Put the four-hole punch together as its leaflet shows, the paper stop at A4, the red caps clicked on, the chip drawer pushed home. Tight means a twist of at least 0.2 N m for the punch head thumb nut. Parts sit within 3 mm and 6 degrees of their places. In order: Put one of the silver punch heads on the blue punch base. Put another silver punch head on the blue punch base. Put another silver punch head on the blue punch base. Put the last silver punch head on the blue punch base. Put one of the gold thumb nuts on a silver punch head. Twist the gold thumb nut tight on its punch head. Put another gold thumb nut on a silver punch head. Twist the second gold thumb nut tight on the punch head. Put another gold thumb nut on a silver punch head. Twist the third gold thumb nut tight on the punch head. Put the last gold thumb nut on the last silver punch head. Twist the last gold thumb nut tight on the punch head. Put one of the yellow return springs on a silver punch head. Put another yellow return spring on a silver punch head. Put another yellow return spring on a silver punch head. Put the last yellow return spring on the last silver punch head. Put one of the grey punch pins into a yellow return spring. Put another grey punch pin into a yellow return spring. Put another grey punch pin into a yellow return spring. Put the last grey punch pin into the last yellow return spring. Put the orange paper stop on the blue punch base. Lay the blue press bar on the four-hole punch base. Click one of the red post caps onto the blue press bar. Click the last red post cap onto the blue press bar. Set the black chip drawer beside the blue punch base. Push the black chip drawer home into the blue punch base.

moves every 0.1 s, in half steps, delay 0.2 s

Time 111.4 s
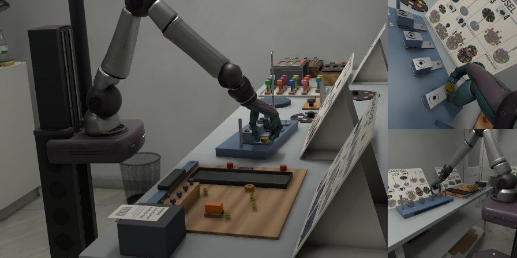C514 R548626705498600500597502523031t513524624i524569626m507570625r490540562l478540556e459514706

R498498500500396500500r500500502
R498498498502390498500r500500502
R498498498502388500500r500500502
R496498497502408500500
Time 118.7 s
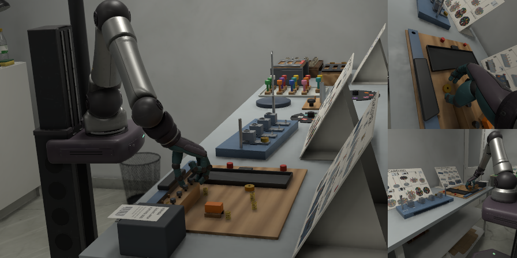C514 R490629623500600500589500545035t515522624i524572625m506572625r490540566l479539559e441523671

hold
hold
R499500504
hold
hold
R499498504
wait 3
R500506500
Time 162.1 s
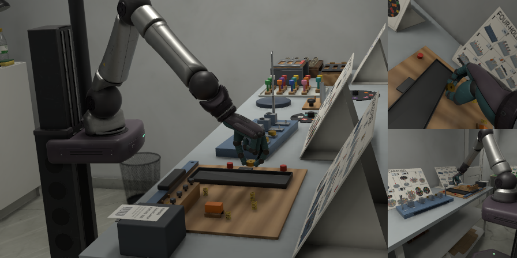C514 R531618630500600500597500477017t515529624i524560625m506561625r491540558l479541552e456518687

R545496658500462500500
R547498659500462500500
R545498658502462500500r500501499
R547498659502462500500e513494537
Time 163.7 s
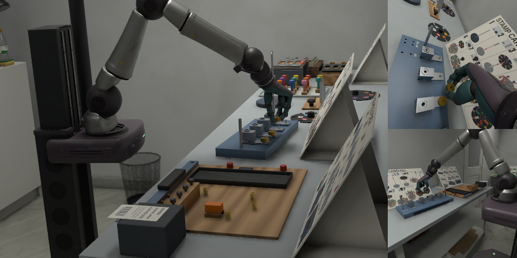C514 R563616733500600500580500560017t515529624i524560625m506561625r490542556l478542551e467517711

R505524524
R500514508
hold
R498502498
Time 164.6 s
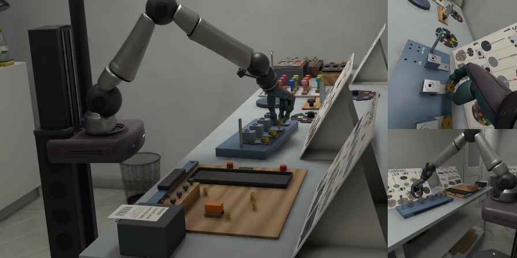C514 R565622742500600500575500566017t515529624i524560625m506561625r490542556l478542551e473521713

R498498498
R496498497
hold
R496498497
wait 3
R496498499498498498500
hold
R496500499
R498504500500500500500
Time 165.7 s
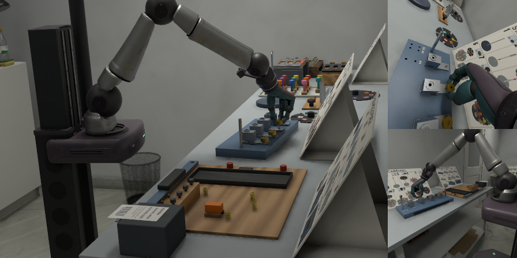C514 R565622742500600499575500566017t515529624i524560625m506561625r490542556l478542551e473521713

R498508500t501521493r500501500
R498510500
R498512500
R498510498
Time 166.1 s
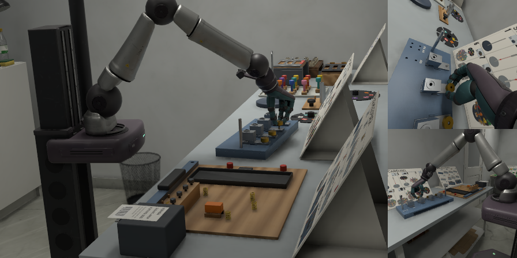C514 R565623742500600499575500566017t514529624i524560625m506562625r490542556l478542551e473521713

R498510498
hold
hold
hold
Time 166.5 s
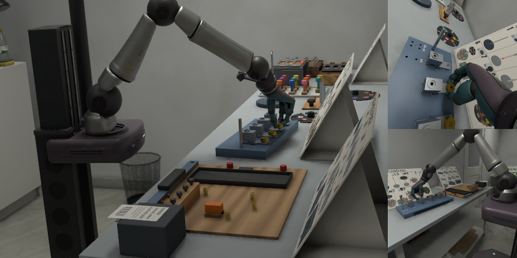C514 R565624742500600499575500566017t514529624i524560625m506562626r490543556l478542551e474522713

R496498497m500488495
Rt502524492i498489496m500487494
Rt503527490i497487495m499486493
Rt501514496i499494498m499492497
Rt500499500i501500500m499500500
Rt500498500i500502500m500502500
Rt500496500i500504500m500504500
Rt500492500i500510500m500509500r500499502l500499501
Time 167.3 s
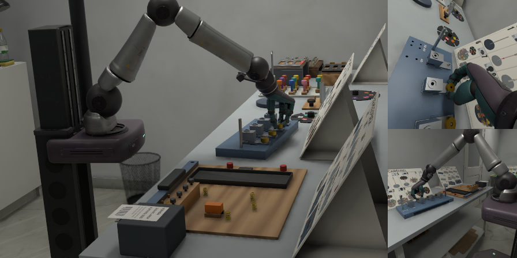C514 R565625742501600499575500566019t514529624i524561626m506562626r490543556l478542551e475522712

Rt501494500i500510499m501509499r500498504l500500503
Rt501497500i499506500m500505500r500499503l500499503
Rt501500500i499501500m500501500r500499506l501498506
R502498500500500502500t500501500m500499500r500499505
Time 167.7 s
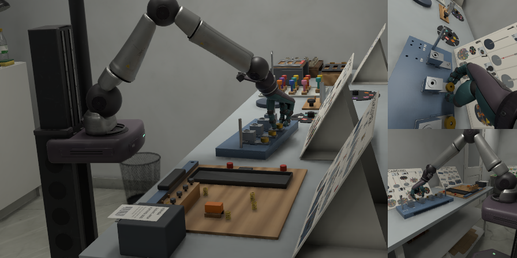C514 R565625742500600499575500566034t514522624i525570625m506571626r490542558l478541552e475522712

R505498503497500505500r500499505l500500503
R505500513l500500502
R500500531
R501500543500500502500
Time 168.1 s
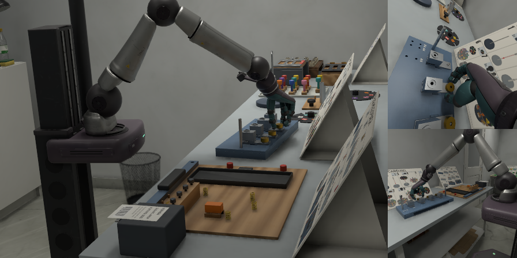C514 R565625742499600499575501566035t515522624i524572625m506572625r490540564l479540558e475522713

R515498546
R534498534e524520532
R549498512t501505499
R548498487t499507499
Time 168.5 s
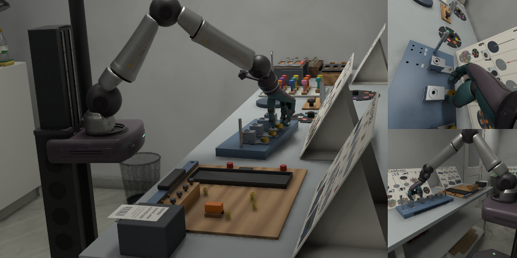C514 R566625747497600498575504566039t515518625i524572625m506572625r490540566l479540559e477523717

R537496461t495507499
R513498446t493504500
R487498442t493499500
R463500460t494495501
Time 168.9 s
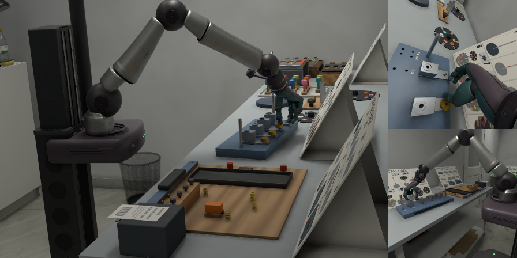C514 R573625749497600498575504566031t520526624i524572625m506572625r490540566l479540559e481527720

R448498483t498494501
R451498512t500495501
R463498533t502497500
R486500546t503499500
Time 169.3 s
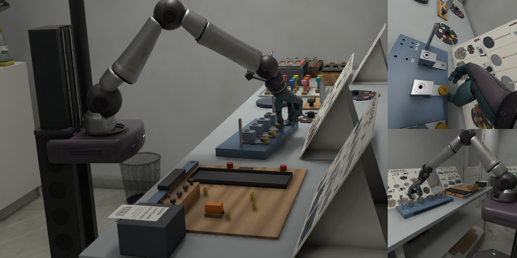C514 R570625741497600498575503566032t512524624i524572625m506572625r490540566l479540559e478525715

R511500547t504501500
R534500534
R549498512t502505499
R548498485t500507499
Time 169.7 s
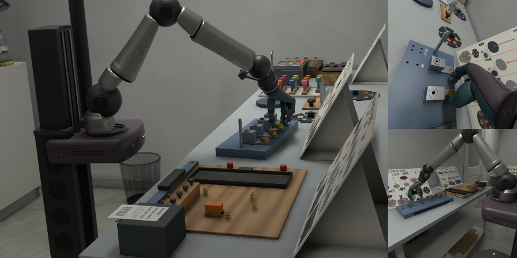C514 R566625747497600498575503566039t514517625i524572625m506572625r490540566l479540559e476523718

R537498461t496507499
R513498446t493504500
R487498444t492500500
R464500458t494495501
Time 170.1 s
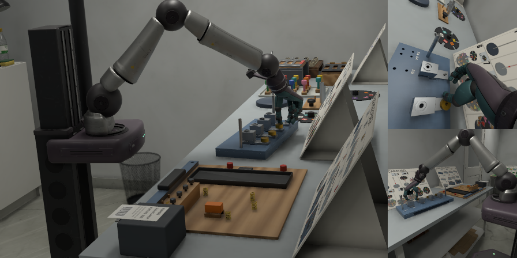C514 R573625749497600498575504566031t521526624i524572625m506572625r490540566l479540559e481527719

R449500481t497492501
R449500508t500491501
R463498533t501494501
R487498544t502497501
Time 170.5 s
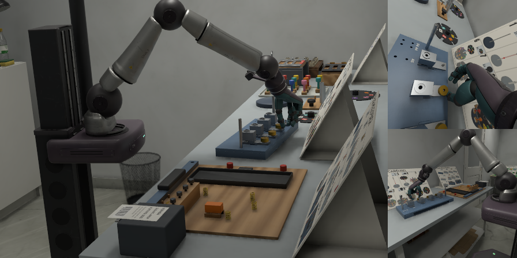C514 R570625741497600498575503566031t512526624i524572625m506572625r490540566l479540559e478525715

R511498547t503499501
R534498534t503502500
R548498514t503506499
R548500487t501509499e531526508
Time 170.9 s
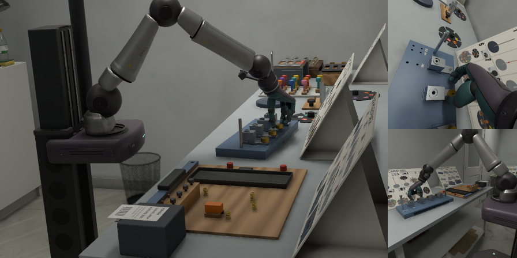C514 R566625747497600498575504566041t512516625i524572625m506572625r490540566l479540559e476523717

R537498459t497509499
R516498444t493506499
R487500442t492501500
R464500458t493496500
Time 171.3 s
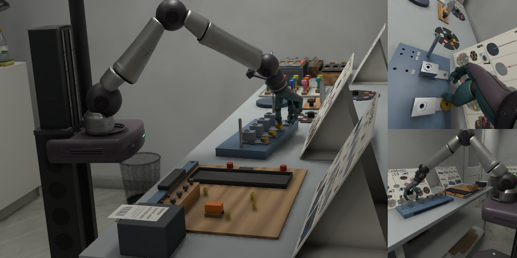C514 R573625749497600498575504566032t521525624i524572625m506572625r490540566l479540559e481527720

R449500481t496492501
R449500508t499491501
R463498533t501494501
R487498544t503496501
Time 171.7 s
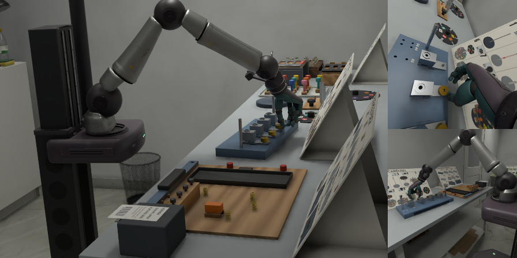C514 R570625741497600498575503566030t511526623i524572625m506572625r490540566l479540559e478525716

R511498547t504499501
R532500533
R546500514t503506500
R548498485t501509499
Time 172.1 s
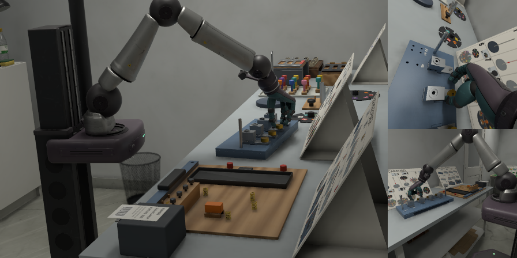C514 R566625747497600498575503566041t513516625i524572625m506572625r490540566l479540559e477523718

R539498461t497510499
R518498444t493507499
R487500442t492501499
R464500456t493496500
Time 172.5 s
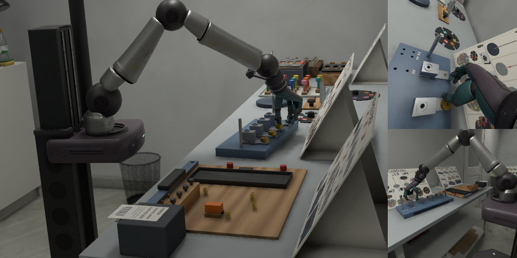C514 R573625749497600498575504566032t522524624i524572625m506572625r490540566l479540559e481527719

R449500479t495493501
R451500498t499491501
R466498505t501493501
Rt503495501
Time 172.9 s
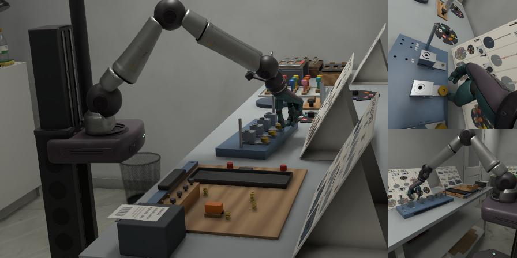C514 R570625741497600498575503566030t511527623i524572625m506572625r490540566l479540559e479525715

Rt503499501
Rt503501500
Rt502502500
R498498502
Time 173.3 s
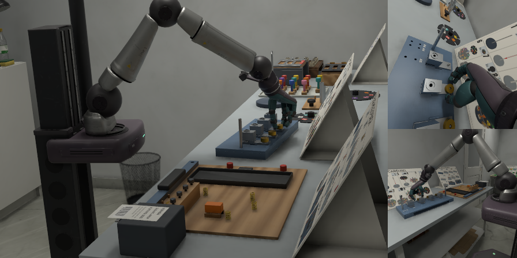C514 R566625742497600498575503566036t514520625i524572625m506572625r490540566l479540559e476523715

R494498517
R495498536
R507498544
R524498542
R540500523t500504499
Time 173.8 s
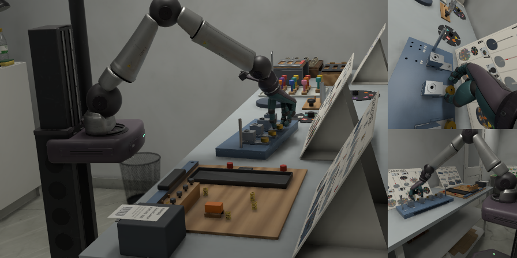C514 R566625745497600498575503566036t515521625i524572625m506572625r490540566l479540559e476523716

R549498502t499507499
R543498472t497507499
R529498451t494505499
R500500443t493501500e498502479
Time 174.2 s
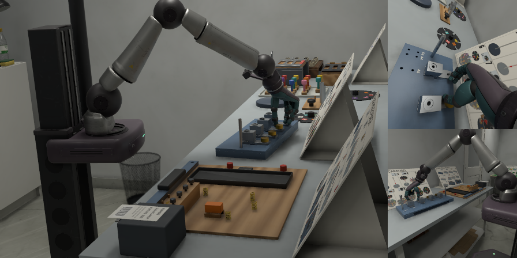C514 R570625750497600498575504566037t520520625i524572625m506572625r490540566l479540559e480526719

R476500450t494497500
R455500472t496495501
R447498497t499495501
R456498524t502497501
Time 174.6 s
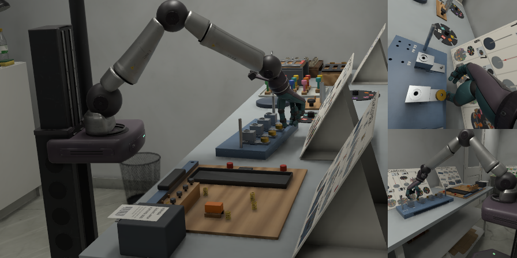C514 R573626742497600498575504566030t513527623i524572625m506572625r490540566l479540559e480527717

R471498541
R500498549t504499500
R523498546
R542500523t503504500
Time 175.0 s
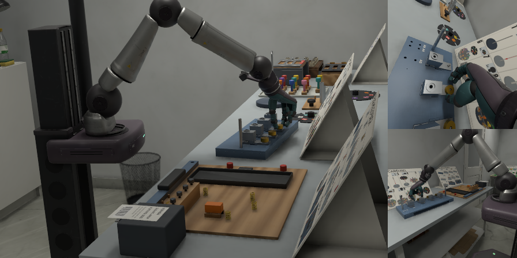C514 R566625744498600498575503566036t513521625i524572625m506572625r490540566l479540559e476523716

R549498500t501506499
R543498472t498507499
R528498453t495506499
R502500443t493502500
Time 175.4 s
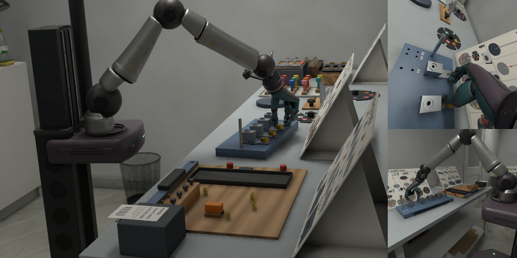C514 R570626750497600498575504566037t521519625i524572625m506572625r490540566l479540559e480526720

R476500448t493497500
R455500468t494494501
R446498493t497491501
R454498523t500492501
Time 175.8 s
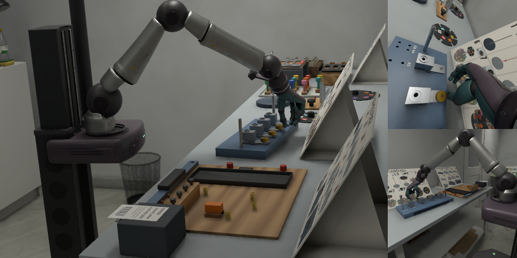C514 R573625743497600498575503566026t515531623i524572625m506572625r490540566l479540559e480527716

R471498541t502495501
R498500549t503497501
R524500544t504500501
R542498523t503503500
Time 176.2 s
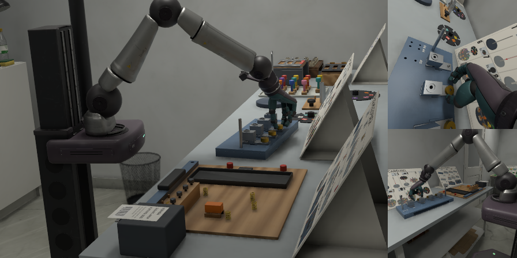C514 R566625744497600498575503566037t511519624i524572625m506572625r490540566l479540559e476523716

R551498500t501506499
R543498470t499507499
R529498449t495507499
R500498441t492503500
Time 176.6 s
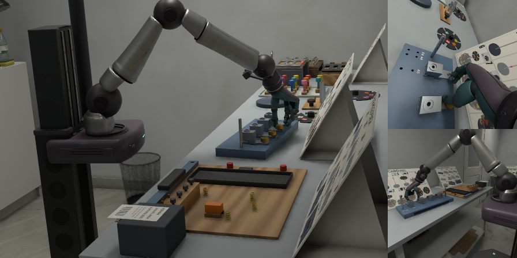C514 R571626750497600498575504566040t520517625i524572625m506572625r490540566l479540559e480526720

R474498446t492498500e484486478
R454500468t494494501
R444500493t498492501
R454498523t501495501
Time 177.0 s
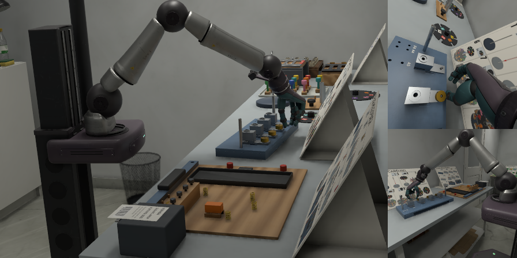C514 R573625743497600498575503566027t514530623i524572625m506572625r490540566l479540559e481527716

R471498543
R498498551t503500500
R523498546t503501500
R544498523t503504499
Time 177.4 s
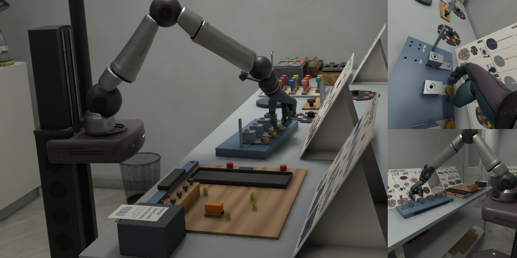C514 R566625744498600498575503566036t512520625i524572625m506572625r490540566l479540559e476523717

R551498498t501505499
R543498470
R527498448t496503500
R498500442t496500500
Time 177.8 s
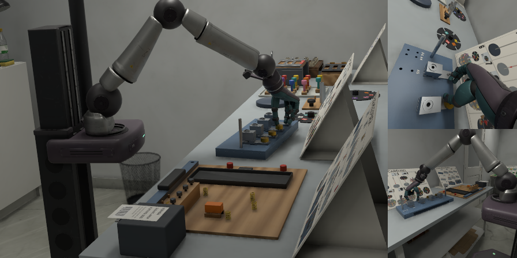C514 R571625750497600498575504566035t519521624i524572625m506572625r490540566l479540559e480526720

R472500447t496497501
R451498471t497495501
R446496495t499496501
R456498503500500498500t501498500
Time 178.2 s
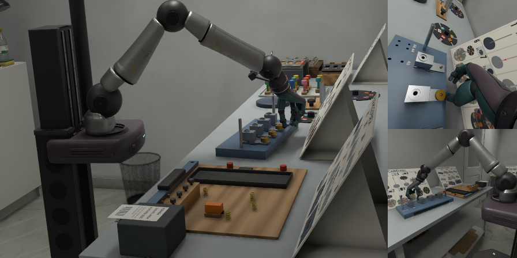C514 R573626742497600498575504566031t514526624i524572625m506572625r490540566l479540559e481527716

R471498502503500496500t502499500
hold
hold
hold
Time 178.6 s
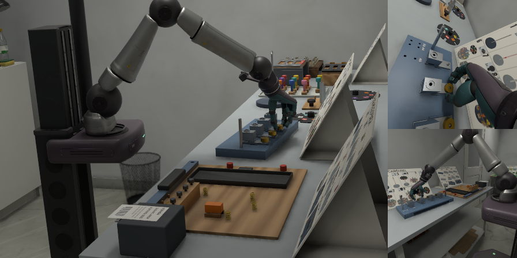C514 R566625742498600498575502566034t514522624i524572625m506572625r490540566l479540559e476523714

R498498498
hold
hold
R498498498500466500500t500503500i500498500m500498500
R498498500500432500500t501508498i500496499m500496499r500500499l500500499
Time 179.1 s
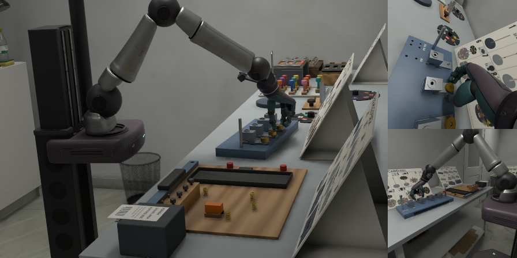C514 R565625742499600499575501566035t515522624i524572625m506572625r490540566l479540559e475523713

R498498498500406500500t500503500i500499500m500499500r499500500l500499500e550552455
R498498498500398500500t500499500i500499500m500499500r500500501
R496498497500396500500
R496498499500402500500
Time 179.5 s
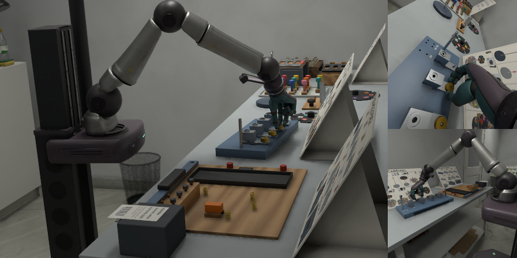C514 R565625742499600498547502589028t515527624i524569625m506569625r490540565l478539559e479527708

R496498497500430500500
hold
R496498499502486502500i500501500
hold
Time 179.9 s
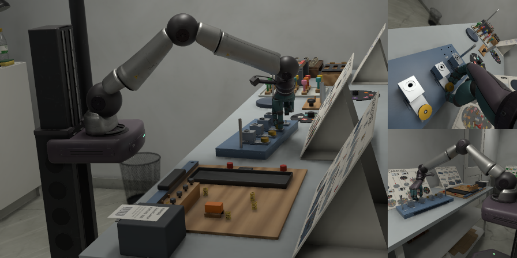C514 R565625741501600498497502600030t515524624i524569625m506569625r490540566l478539559e488537705

hold
hold
hold
Rt500504500i500496500m500495500
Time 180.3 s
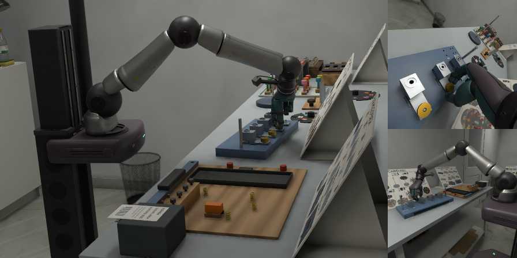C514 R565625742500600499494501600030t515524624i524570625m506569625r490540566l478539559e490539705

hold
Rt500504500i500496500m500495500
Rt500504500i500496500m500495500
Ri500496500m500499500
Rt500499500i500495500m500501500
R498498498t501505498i500498499m500496498r500500499
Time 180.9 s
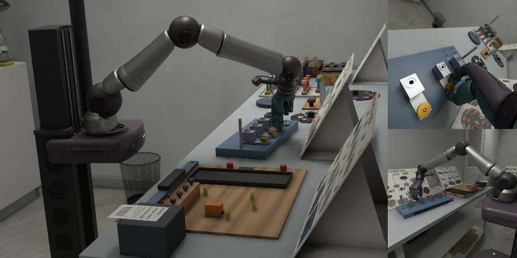C514 R565625742500600499494501600021t515528624i524564625m506563626r490540566l478539559e490539705

Rt502517495i499493497m500490496r500500497l501501498
Rt502522493i498491497m499489496
Rt502520494i498491497r500500497l501501497
R498498500500522498500r500500497
R498498500500558498500i499490497r500500497l500500498
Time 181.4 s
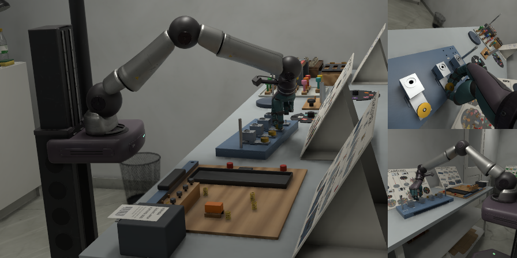C514 R565625741500600498494501600018t515531624i524563625m506562625r490540564l479540557e490539705

R498498500500594500500r500500497l500500498
R498498500500612500500
R498498500500620500500r500500497l500501498e435426550
R498498498498622498500t503521493m500490496l500501498
